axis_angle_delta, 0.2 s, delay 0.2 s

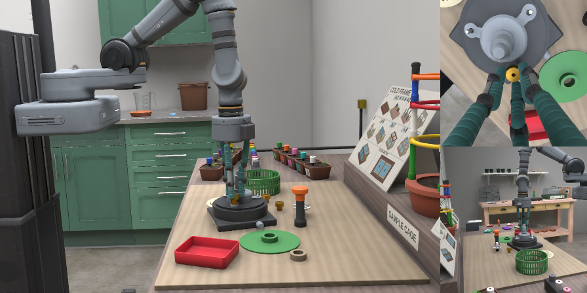R 495 -60 108, 0 0 -100, 98 19 0, 24. Base. Camera 514 -1223 439, -4 98 -18, 100 4 -4

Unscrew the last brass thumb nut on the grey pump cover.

rotation: 0.00 0.00 1.00 48.8; gripper: 2.0
base: 0.0 0.0 0.0
